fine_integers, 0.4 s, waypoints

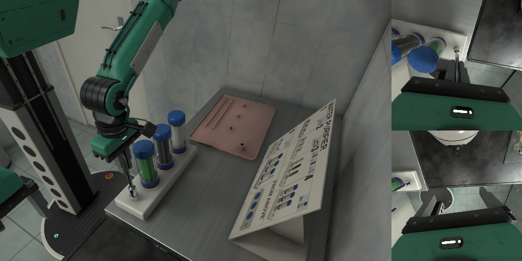R 466 -434 1065, 0 0 -100, 0 -100 0, 110. L 470 -171 977, 0 0 -100, -10 -99 0, 9. Base. Camera 798 -483 1429, -30 72 -63, 93 38 -1
46565,-43367,106455,-31394,-2,35,11000,47002,-17123,97728,31363,-1619,3,945,0,0,0

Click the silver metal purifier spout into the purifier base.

46537,-43285,106496,-31409,-3,41,11000,47002,-16942,97831,31380,-1482,-17,3045,3,4,0
